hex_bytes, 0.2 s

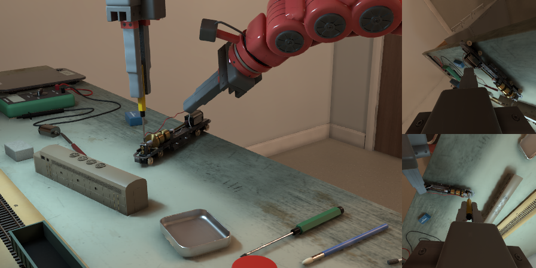R -92 170 715, 0 100 1, -42 1 -91, 10. L -23 231 835, -62 62 48, 1 61 -79, 0. Camera 1140, -1 32 95, 100 3 0

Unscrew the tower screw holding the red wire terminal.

8037F67CE800800800FE3800801800800800800FEC
